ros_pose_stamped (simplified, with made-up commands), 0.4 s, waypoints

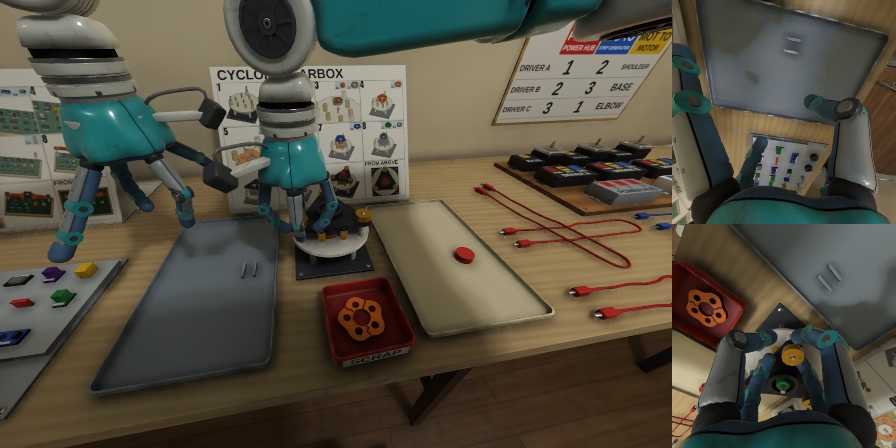R 416 -9 94, -1 0 -100, 100 -7 -1, 35, tips 0 -19 123, 20 0 123, 0 29 123, -24 0 125. L 425 156 133, 0 1 -100, -57 -82 -1, 62, tips 0 37 123, 96 0 108, 0 -38 123, -95 0 110. Base. Head -10 38. Camera 158 -16 293, 78 -14 -61, -18 -98 0
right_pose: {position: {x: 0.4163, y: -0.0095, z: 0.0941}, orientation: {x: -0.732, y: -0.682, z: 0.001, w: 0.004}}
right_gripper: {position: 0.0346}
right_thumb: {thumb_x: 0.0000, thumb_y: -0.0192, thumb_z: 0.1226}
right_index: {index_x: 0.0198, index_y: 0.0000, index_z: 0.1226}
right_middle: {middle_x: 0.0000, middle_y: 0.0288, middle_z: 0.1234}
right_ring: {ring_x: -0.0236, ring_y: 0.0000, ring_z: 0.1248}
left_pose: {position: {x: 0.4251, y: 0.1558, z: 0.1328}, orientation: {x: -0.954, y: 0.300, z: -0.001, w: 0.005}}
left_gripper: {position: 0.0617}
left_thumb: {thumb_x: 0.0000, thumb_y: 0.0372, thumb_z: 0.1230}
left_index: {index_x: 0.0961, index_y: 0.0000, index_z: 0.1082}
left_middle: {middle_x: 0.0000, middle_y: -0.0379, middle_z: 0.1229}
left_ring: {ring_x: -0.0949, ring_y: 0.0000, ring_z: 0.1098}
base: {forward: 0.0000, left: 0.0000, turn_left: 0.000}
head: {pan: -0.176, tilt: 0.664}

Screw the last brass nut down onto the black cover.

right_pose: {position: {x: 0.4292, y: -0.0101, z: 0.0924}, orientation: {x: -0.556, y: -0.831, z: -0.001, w: 0.000}}
right_gripper: {position: 0.0209}
right_thumb: {thumb_x: 0.0000, thumb_y: -0.0203, thumb_z: 0.1225}
right_index: {index_x: 0.0200, index_y: 0.0000, index_z: 0.1227}
right_middle: {middle_x: 0.0000, middle_y: 0.0154, middle_z: 0.1212}
right_ring: {ring_x: -0.0193, ring_y: 0.0000, ring_z: 0.1215}
left_pose: {position: {x: 0.4278, y: 0.1556, z: 0.1316}, orientation: {x: -0.953, y: 0.303, z: 0.001, w: 0.003}}
left_gripper: {position: 0.0616}
left_thumb: {thumb_x: 0.0000, thumb_y: 0.0373, thumb_z: 0.1230}
left_index: {index_x: 0.0962, index_y: 0.0000, index_z: 0.1081}
left_middle: {middle_x: 0.0000, middle_y: -0.0375, middle_z: 0.1229}
left_ring: {ring_x: -0.0967, ring_y: 0.0000, ring_z: 0.1080}
base: {forward: 0.0001, left: 0.0000, turn_left: 0.000}
